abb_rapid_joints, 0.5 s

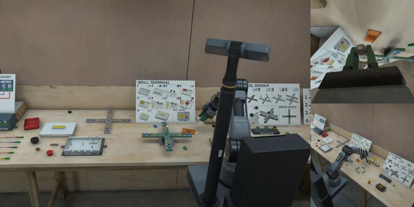R joints 13 41 90 -136 -49 50, 606 -21 103, 26 48 -84, -97 12 -23, 24. Torso joints 499. Base. Camera -862 573 978, 88 -16 -45, -17 -99 4
MoveAbsJ [12.6,41.0,90.1,-135.5,-48.6,50.4], vmax, fine, tool0;
g_MoveTo 24.0;
Set_torso [498.6];
Set_base [0.0,0.0,0.0];

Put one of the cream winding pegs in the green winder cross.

MoveAbsJ [8.7,36.6,96.8,-132.5,-40.0,29.8], vmax, fine, tool0;
g_MoveTo 14.0;
